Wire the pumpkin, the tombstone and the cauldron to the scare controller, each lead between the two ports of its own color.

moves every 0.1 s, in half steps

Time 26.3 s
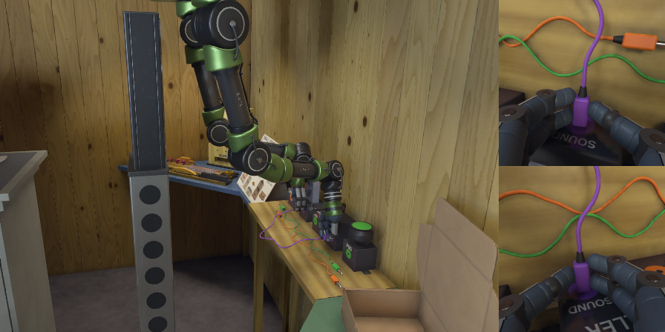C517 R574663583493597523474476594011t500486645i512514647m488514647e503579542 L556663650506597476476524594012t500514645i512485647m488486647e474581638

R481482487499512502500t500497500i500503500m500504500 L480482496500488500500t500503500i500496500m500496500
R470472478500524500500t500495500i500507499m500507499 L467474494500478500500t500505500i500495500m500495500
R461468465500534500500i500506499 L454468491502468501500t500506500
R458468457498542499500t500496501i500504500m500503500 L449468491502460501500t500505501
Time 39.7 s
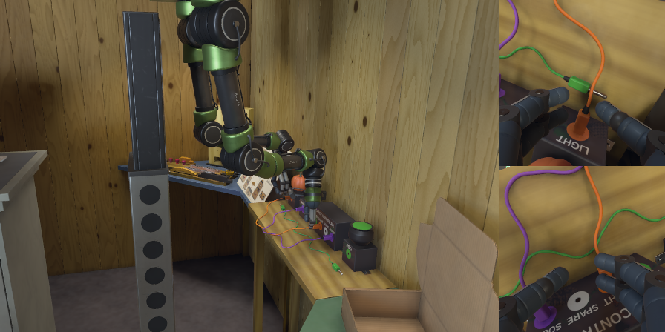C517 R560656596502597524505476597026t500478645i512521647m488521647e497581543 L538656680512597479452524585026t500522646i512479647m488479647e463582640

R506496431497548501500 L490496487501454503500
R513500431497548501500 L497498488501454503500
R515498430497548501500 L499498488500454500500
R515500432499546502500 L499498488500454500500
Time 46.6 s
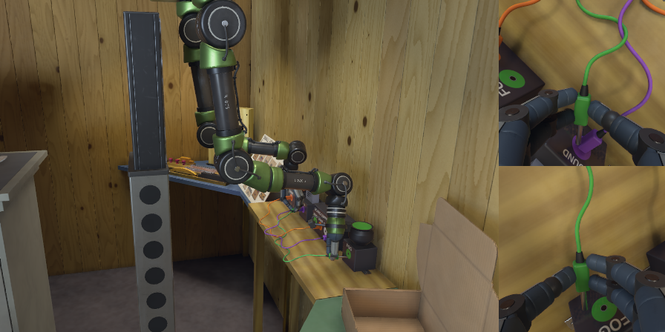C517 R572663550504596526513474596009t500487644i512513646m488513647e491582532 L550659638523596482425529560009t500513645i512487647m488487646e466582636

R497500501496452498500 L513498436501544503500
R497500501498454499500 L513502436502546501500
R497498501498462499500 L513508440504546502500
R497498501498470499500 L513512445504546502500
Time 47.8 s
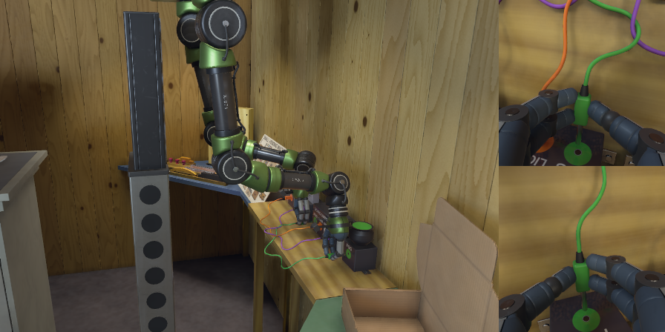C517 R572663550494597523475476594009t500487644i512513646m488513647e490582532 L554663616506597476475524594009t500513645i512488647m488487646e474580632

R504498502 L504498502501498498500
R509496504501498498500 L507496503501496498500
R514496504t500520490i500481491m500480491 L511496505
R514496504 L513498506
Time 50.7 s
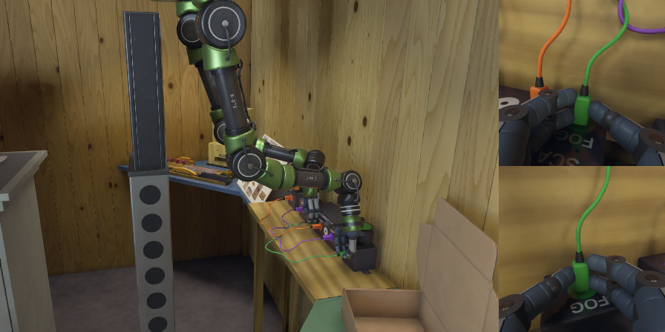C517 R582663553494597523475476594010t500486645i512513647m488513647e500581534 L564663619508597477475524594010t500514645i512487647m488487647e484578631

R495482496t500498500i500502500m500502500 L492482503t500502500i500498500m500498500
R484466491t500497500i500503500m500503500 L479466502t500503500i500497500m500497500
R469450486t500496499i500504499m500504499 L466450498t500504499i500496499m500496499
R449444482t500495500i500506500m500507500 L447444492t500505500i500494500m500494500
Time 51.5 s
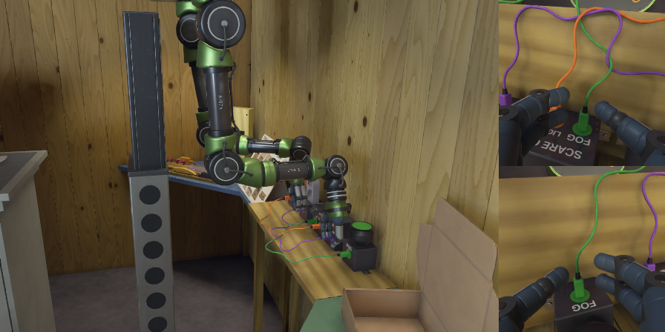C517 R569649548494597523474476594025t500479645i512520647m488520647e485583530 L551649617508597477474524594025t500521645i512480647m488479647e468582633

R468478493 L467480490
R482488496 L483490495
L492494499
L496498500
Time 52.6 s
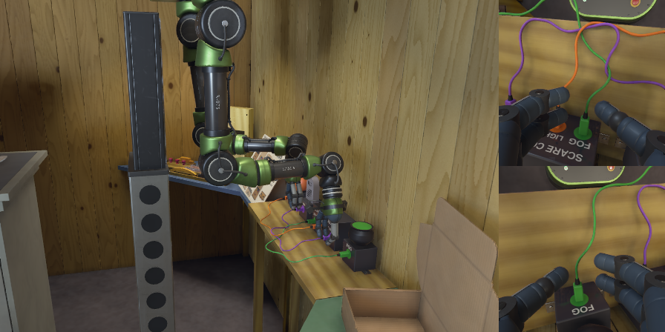C517 R565647547494597523475476594025t500478645i512521647m488521647e481583529 L547647616508597477474524594025t500522645i512479647m488479647e464582634

done
